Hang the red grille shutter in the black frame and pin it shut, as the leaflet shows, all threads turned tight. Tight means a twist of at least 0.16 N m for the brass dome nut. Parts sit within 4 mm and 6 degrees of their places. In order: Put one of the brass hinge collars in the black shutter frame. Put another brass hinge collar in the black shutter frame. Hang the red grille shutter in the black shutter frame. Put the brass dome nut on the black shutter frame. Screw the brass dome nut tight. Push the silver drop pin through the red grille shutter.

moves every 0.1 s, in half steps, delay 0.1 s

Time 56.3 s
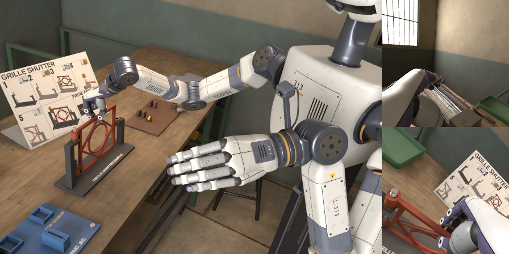C531 R436654496500600500405500532005t513530624i523551625m502550626r490543556l478542551e520640534 L511589362422558524554542573096t515512623i521394624m504394625r487393622l472396602e595646349

Rt500492500i499509500m498514500r500499502l500499501
Rt501492500i501515500m501515500r500498506l501498505
Rt502498500m503511500r500499504l500499504
Rt502503500i501507501m504504500r500499503l501498504
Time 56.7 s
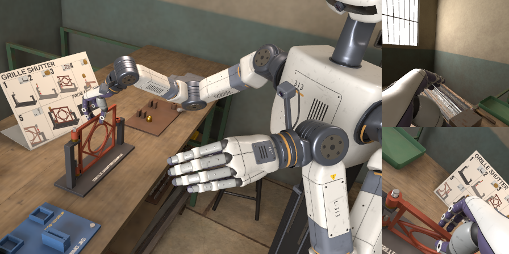C531 R437654496500600500405500532027t514523624i523565625m502565626r490541560l478540554e520640534 L511589362422558524554542573096t515512623i521394624m504394625r487393622l472396602e595646349

Ri501501501m503501500r500499505l500499504
Rm502500500
Rr500500504l500501503
Rl501500502
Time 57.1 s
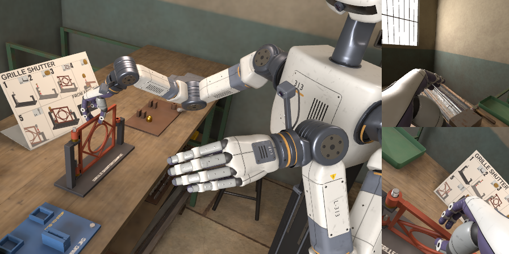C531 R437654496501600500405501532024t515527624i524566626m506566626r490540565l478539559e520640534 L511589362422558524554542573096t515512623i521394624m504394625r487393622l472396602e595646349

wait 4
R498500501m501501500
hold
R498500501
hold
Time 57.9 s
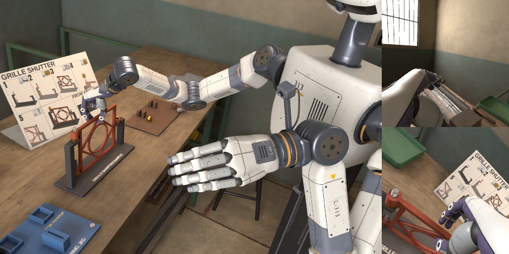C531 R436654496501600500405501532025t515527624i524566626m507567626r490540566l479539560e520640534 L511589362422558524554542573096t515512623i521394624m504394625r487393622l472396602e595646349

hold
hold
R500478500t500490500i500510500m500510500
R501456504e485480506
R507446519500492500500
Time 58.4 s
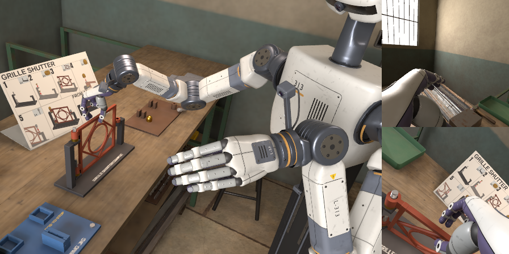C531 R436650496500600500405500532039t515520625i524574626m507574626r490540566l479539560e519638535 L511589362422558524554542573096t515512623i521394624m504394625r487393622l472396602e595646349

R518456540500484500500
R529470568500474500500
R539484588500466500500
R542494595500462500500
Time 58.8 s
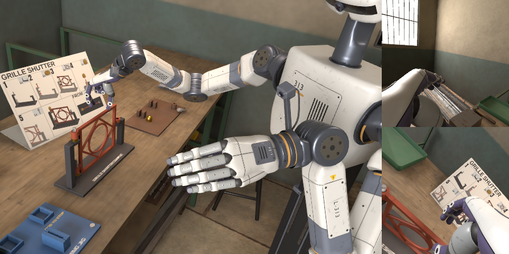C531 R442643508500600500401500515044t515517624i524576626m507577626r490540566l479539560e526634548 L511589362422558524554542573096t515512623i521394624m504394625r487393622l472396602e595646349

R542498595500462500500
R542504595499462498500e577506547
R542510595499462498500
R542520597500462500500
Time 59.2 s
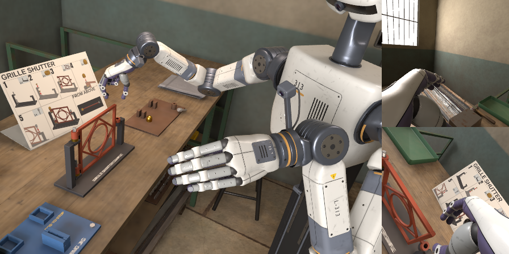C531 R450644528501600500401501488044t515517624i524576626m507577626r490540566l479539560e541634558 L511589362422558524554542573096t515512623i521394624m504394625r487393622l472396602e595646349

R543528599500462500500
R543534599500462500500
R542540595500464500500
R541548594502466499500
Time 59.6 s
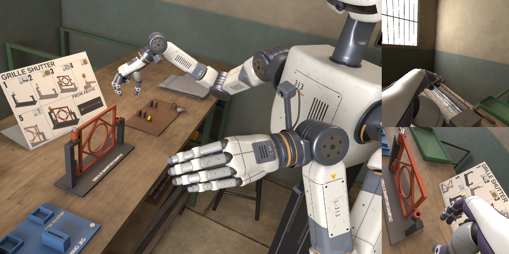C531 R459650548500600500407500463044t515517624i524576626m507577626r490540566l479539560e554637561 L511589362422558524554542573096t515512623i521394624m504394625r487393622l472396602e595646349

R539554590502466499500
R537556589502468499500
R537560584500470500500
R537566582500474500500
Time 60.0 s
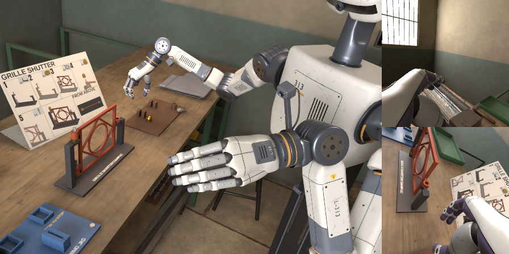C531 R467662566500600500418500443044t515517624i524576626m507577626r490540566l479539560e560638563 L511589362422558524554542573096t515512623i521394624m504394625r487393622l472396602e595646349

R536570580500474500500
R533568579502474499500
R532568576502476499500
R529570562502480499500
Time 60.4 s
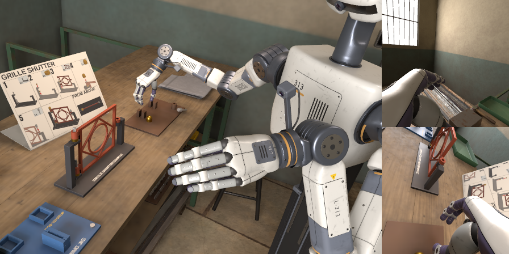C531 R474676582500600500430500429044t515517624i524576626m507577626r490540566l479539560e559635564 L511589362422558524554542573096t515512623i521394624m504394625r487393622l472396602e595646349

R520566546502486499500
R511554523502492499500
R503538507
R500520500
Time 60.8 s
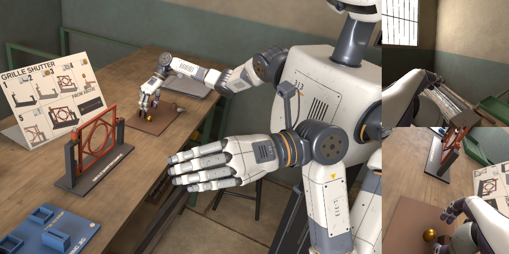C531 R477687588501600500435500424044t515517624i524576626m507577626r490540566l479539560e556635564 L511589362422558524554542573096t515512623i521394624m504394625r487393622l472396602e595646349

hold
hold
hold
R499520498
R500540496
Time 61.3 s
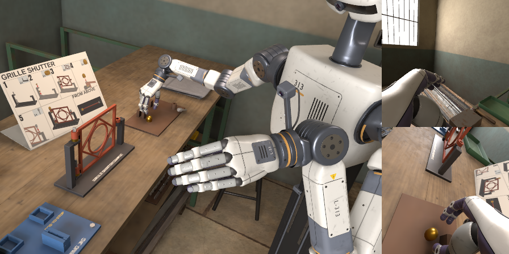C531 R477688588501600500435501424044t515517624i524576626m507577626r490540566l479539560e556635563 L511589362422558524554542573096t515512623i521394624m504394625r487393622l472396602e595646349

R500548496
R499540498
R500534500
R502528499
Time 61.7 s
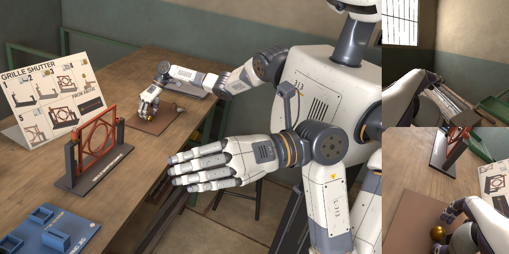C531 R477697588501600500435501424044t515517624i524576626m507577626r490540566l479539560e554637561 L511589362422558524554542573096t515512623i521394624m504394625r487393622l472396602e595646349

R502516499
hold
hold
Rt500506500i500494500m500494500
hold
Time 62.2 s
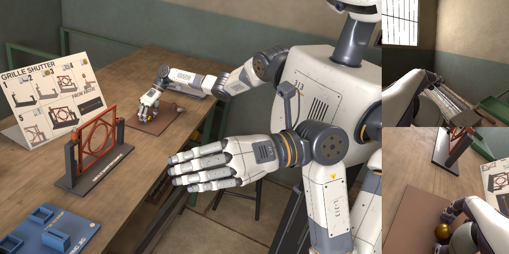C531 R477700588501600500435501424044t515517624i524576626m507577626r490540566l479539560e553638561 L511589362422558524554542573096t515512623i521394624m504394625r487393622l472396602e595646349

Rt500506500i500494500m500494500
Rt500504500i500494500m500494500
Rt500504500i500494500m500494500
Rt500504500i500494500m500494500
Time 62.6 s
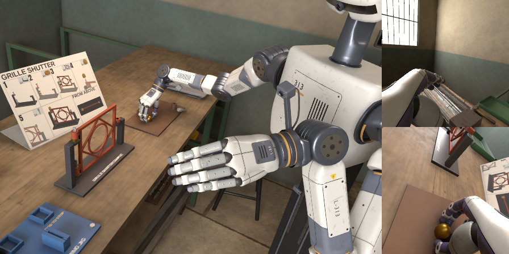C531 R477700588501600500435501424028t515524624i524567626m507568626r490540566l479539560e553638561 L511589362422558524554542573096t515512623i521394624m504394625r487393622l472396602e595646349

Rt500504500i500494500m500494500
Rt500505500i500499500m500494500
Rt500503499i499498499m500498499
R500502500t500507498i499496498m499497498r500500499l500501499
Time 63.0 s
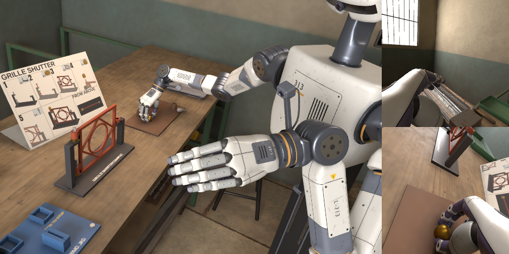C531 R477700588501600500435501424022t515526625i524564626m507563626r490540566l479539560e553638561 L511589362422558524554542573096t515512623i521394624m504394625r487393622l472396602e595646349

Rt501512497i499493498m499495497r500500497l500500497
Rt501512497l501500497
Rt501513497m500495498r500500497l501500497
Rr500500497l501501497
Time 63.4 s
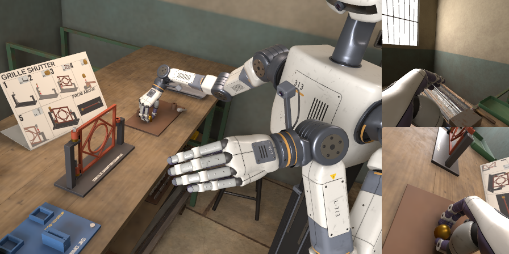C531 R477700588501600500435501424020t515527624i524563625m506563625r490540563l479539557e553638561 L511589362422558524554542573096t515512623i521394624m504394625r487393622l472396602e595646349

Rt501512497
Rr500500497l500500498
Rr500500497l500500498
hold
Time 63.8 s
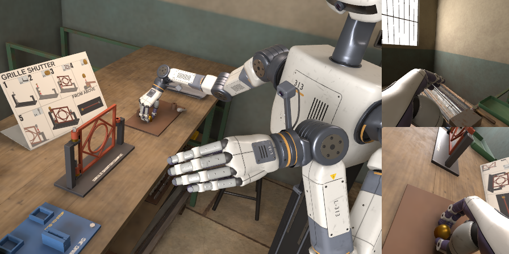C531 R477700588501600500435501424020t515527624i524563625m506563625r491540560l479540554e553638561 L511589362422558524554542573096t515512623i521394624m504394625r487393622l472396602e595646349

R500488500
R500468500r499501498l500501499
R498452490501498504500
R499444475506494509500
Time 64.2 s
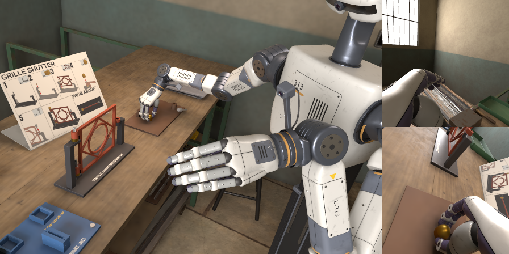C531 R477696588500600501435501424020t515527624i524563625m506563625r490541557l479540552e556637562 L510589362422558524554542573096t515512623i521394624m504394625r487393622l472396602e595646349

R500442455510488515500i499493498r500501499l500501499
R496440435515484522500
R495440420518480525500
R494438414519478527500r500502499
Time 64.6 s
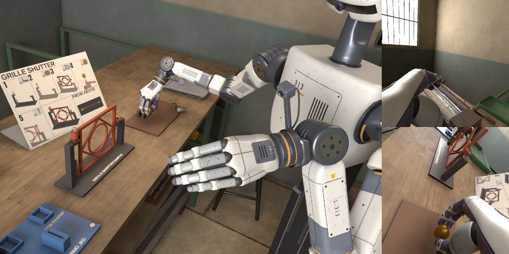C531 R476684578488599509442500419020t515527624i524563625m506563625r490541556l478542551e567642560 L511589362422558524554542573096t515512623i521394624m504394625r487393622l472396602e595646349

R496438413517478528500
R494440414517478528500
R491438411517476526500
R488438408516476524500
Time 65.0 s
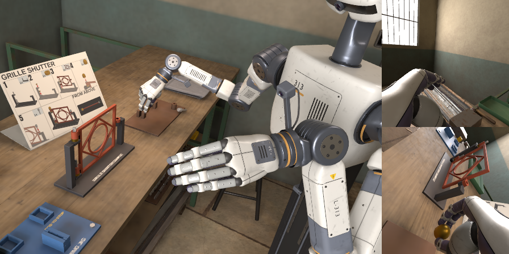C531 R474671560467592519455502411020t515527624i524563625m506563625r490543556l478542551e574646557 L511589362422558524554542573096t515512623i521394624m504394625r487393622l472396602e595646349

R484440405515476522500
R479440403512474519500
R475442404508472516500
R471446404507472512500
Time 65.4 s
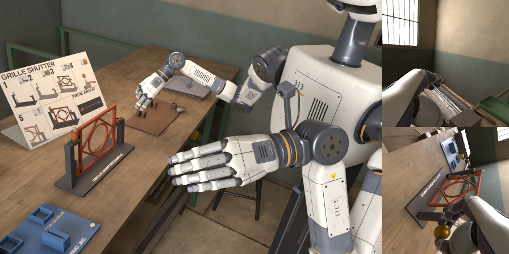C531 R470659541450584521471506405020t515527624i524563625m506563625r490543556l478542551e571646557 L511589362422558524554542573096t515512623i521394624m504394625r487393622l472396602e595646349

R467450405505472507500
R463452405503472503500
R456456403499472498500
R451458401499472492500
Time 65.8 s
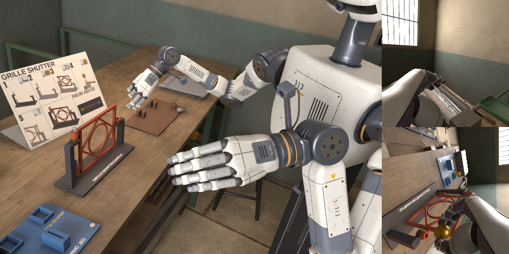C531 R463648521443581513490509401020t515527624i524563625m506563625r490543556l478542551e556640559 L511589362422558524554542573096t515512623i521394624m504394625r487393622l472396602e595646349

R448464406499474486500
R445468410501474480500e380434491
R444474417500476478500e383436475
R448480428500480478500e397440467
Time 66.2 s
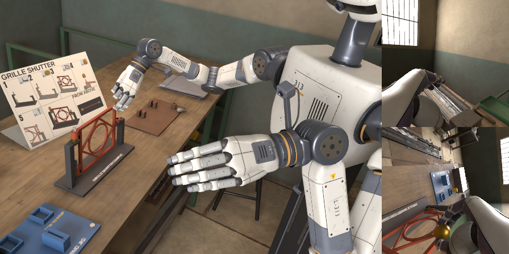C531 R452642501451587504510510401020t515527624i524563625m506563625r490543556l478542551e531627558 L511589362422558524554542573096t515512623i521394624m504394625r487393622l472396602e595646349

R453484439499484477500e410448458
R452488444501486474500
R447488441502486471500
R444492434503484469500
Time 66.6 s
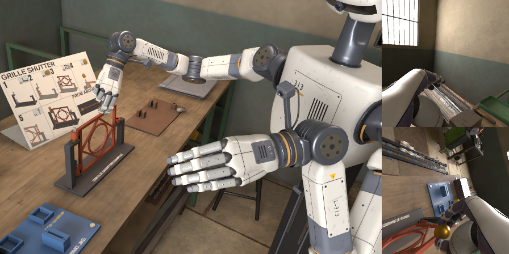C531 R442639489467595500522507403020t515527624i524563625m506563625r490543556l478542551e512620544 L511589362422558524554542573096t515512623i521394624m504394625r487393622l472396602e595646349

R438492430504482466500
R441492433503482469500
R454492443502486473500
R463498454504490477500
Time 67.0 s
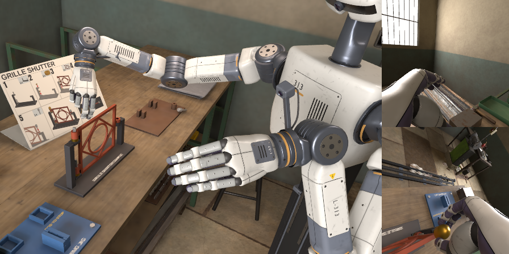C531 R431638475490600499535502406020t515527624i524563625m506563625r490543556l478542551e496610518 L510589362422558524554542573096t515512623i521394624m504394625r487393622l472396602e595646349

R472508468502492484500
R485520482502496493500
R493524494
hold
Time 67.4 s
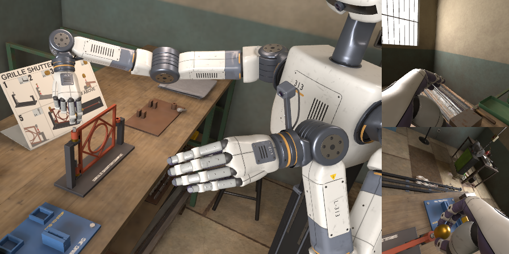C531 R427641469500600500540500408020t515527624i524563625m506563625r490543556l478542551e491602505 L511589362422558524554542573096t515512623i521394624m504394625r487393622l472396602e595646349

R499502503500500500500
hold
hold
R503506501
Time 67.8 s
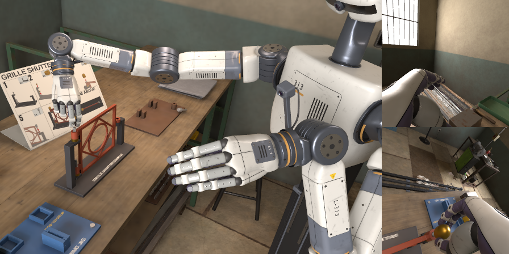C531 R427641469501600500540500408020t515527624i524563625m506563625r490543556l478542551e491602505 L511589362422558524554542573096t515512623i521394624m504394625r487393622l472396602e595646349

R504514505
R504518505
R501516502
R500514500
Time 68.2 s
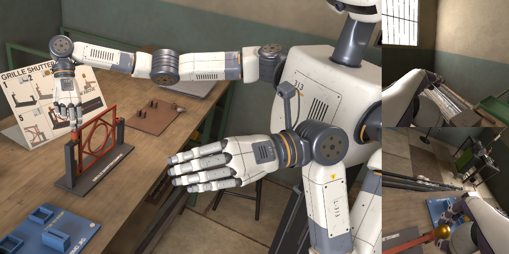C531 R427645470500600500540500408020t515527624i524563625m506563625r490543556l478542551e492604506 L511589362422558524554542573096t515512623i521394624m504394625r487393622l472396602e595646349

R502514499500504500500
R500516500502528499500
R498512501502556499500
R500504504500586500500
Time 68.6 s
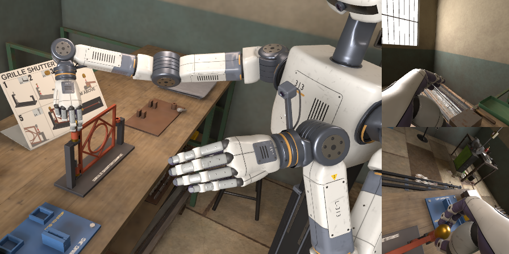C531 R427647469500600501528501404020t514528624i524562625m506563625r490543556l478542551e495611512 L511589362422558524554542573096t515512623i521394624m504394625r487393622l472396602e595646349

R502500506500606500500
R501500504500614500500
R501500502500616500500
R501500502499616503500
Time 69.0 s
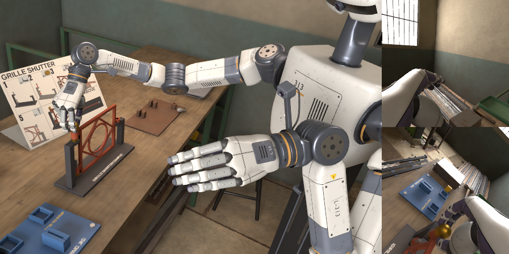C531 R427647470501600501458501409020t514529624i525563626m506565626r490543556l478542551e505623528 L511589362422558524554542573096t515512623i521394624m504394625r487393622l472396602e595646349

R501500504499614503500
R501500504501614502500i497492498
R501500502502616499500
R501500502503618501500
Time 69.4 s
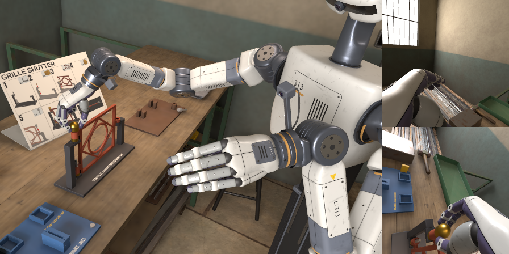C531 R427647470501600500406501467020t515529624i524564626m506564626r490543556l478542551e508628528 L511589362422558524554542573096t515512623i521394624m504394625r487393622l472396602e595646349

R501500502503620501500
R501500502503618501500
R501500502502616499500
R501498502502588499500e478488423
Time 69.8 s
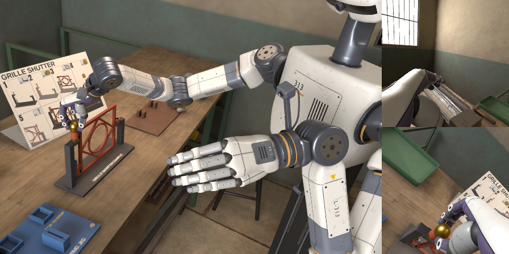C531 R427647470500600500412501548020t516528624i523564626m506563626r490543556l478542551e503630510 L511589362422558524554542573096t515512623i521394624m504394625r487393622l472396602e595646349

R501498502503550501500
R501498504503524501500
R503498503500518500500
R503500501500518500500
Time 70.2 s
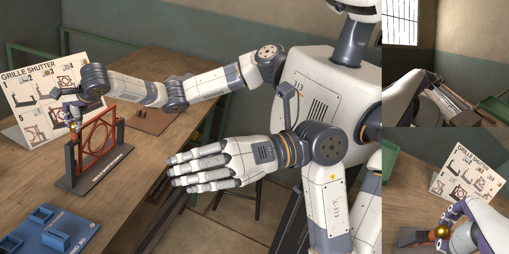C531 R427647470500600500434500575020t516528624i523563626m506563625r490543556l478542551e501628503 L510589362422558524554542573096t515512623i521394624m504394625r487393622l472396602e595646349

R501500502500518500500e493490488
R499494492500514500500e480462510
R500494494500514500500e466422539
R501500504499520498500e467416543
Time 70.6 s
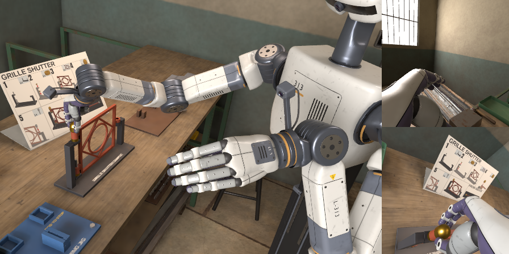C531 R427647469500600501444499583020t514529624i523564626m506564626r490543556l478542551e497621505 L511589362422558524554542573096t515512623i521394624m504394625r487393622l472396602e595646349

R503500507499522498500e479444519
R503500503499520498500e490470502
R502500499499518498500e490468497
R503500501497524499500t500506499i500496499m500498500e484456491
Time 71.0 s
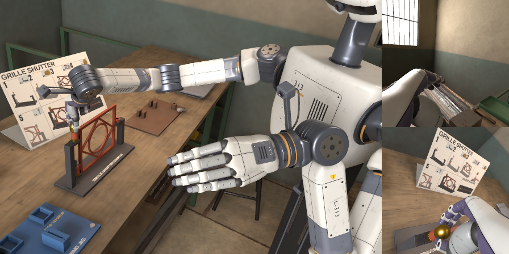C531 R427647470500600501456499590020t515527624i523563626m506563625r490543556l478542551e494611507 L510589362422558524554542573096t515512623i521394624m504394625r487393622l472396602e595646349

R503500501500536500500t500501500i500499500m500499500e483442483
R501500502500538500500t500498500i500502500m500502500e485446478
R500500500500524500500t500496500i499504500m500504500
R498502501499496498500t501495500i500508500m500507500r500499502l500499501
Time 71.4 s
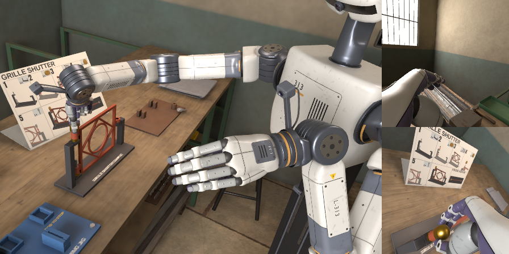C531 R427647470500600500478500598024t515525625i524564626m506564625r490543556l478542551e491602504 L511589362422558524554542573096t515512623i521394624m504394625r487393622l472396602e595646349

R499502503499462498500t500497500r500498504l500498504
R499500503500430500500t500500499i500503500r500497505l500499503
R501500502498404501500t500502500r500499506l501499505e515490597
R502500499498390501500i500499499
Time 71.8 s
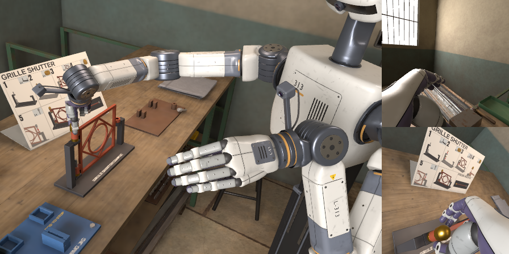C531 R427647470500600501448500585033t515522624i523571626m506570626r490540560l478540554e493602516 L510589362422558524554542573096t515512623i521394624m504394625r487393622l472396602e595646349

R502498499497384499500r500500504l501499504
R502500499499382498500l500500502
R498500501498380501500r500500502l500500502
R500500500498386501500e536482576
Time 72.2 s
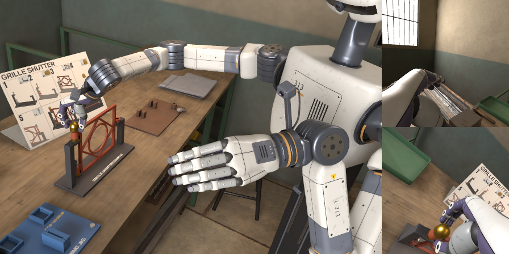C531 R427647470501600501402501520032t515523625i523570625m506570626r490540565l479539559e500600536 L511589362422558524554542573096t515512623i521394624m504394625r487393622l472396602e595646349

R500498500498396501500
R498496501497402499500e518482534
R498498501496410500500
R496498500496414500500
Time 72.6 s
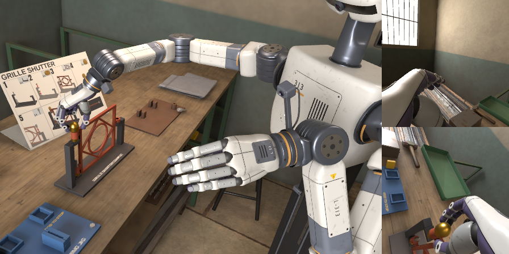C531 R428647470501600501414502450032t515523625i523570625m506570626r490541566l479539560e504596543 L511589362422558524554542573096t515512623i521394624m504394625r487393622l472396602e595646349

R498500501498416501500
R497498499498414501500
R497500499498410501500
R497500499497404499500
